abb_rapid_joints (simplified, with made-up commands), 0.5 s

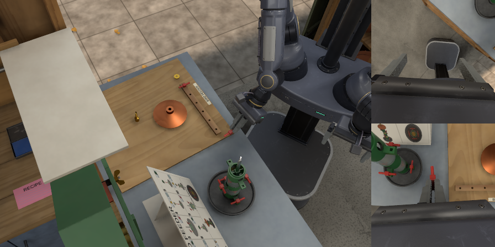R joints -29 26 -13 125 102 -34 -74, 455 -174 189, 48 -22 -85, -41 -91 0, 6. L joints -20 15 -3 102 -20 70 25, 413 163 301, 0 0 -100, 0 -100 0, 110. Torso joints 584. Base. Camera 1114 30 1306, -45 -27 -85, -53 85 0
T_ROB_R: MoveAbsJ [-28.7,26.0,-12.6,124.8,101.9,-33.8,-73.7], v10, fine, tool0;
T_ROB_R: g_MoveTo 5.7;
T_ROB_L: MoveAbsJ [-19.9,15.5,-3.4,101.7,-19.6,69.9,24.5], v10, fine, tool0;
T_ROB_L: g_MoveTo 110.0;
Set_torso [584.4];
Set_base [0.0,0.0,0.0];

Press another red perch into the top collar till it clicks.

T_ROB_R: MoveAbsJ [-34.9,35.9,-9.5,105.8,110.5,-49.4,-71.3], v200, fine, tool0;
T_ROB_R: g_MoveTo 0.2;
T_ROB_L: MoveAbsJ [-19.9,15.4,-3.4,101.8,-19.5,69.9,24.5], v10, fine, tool0;
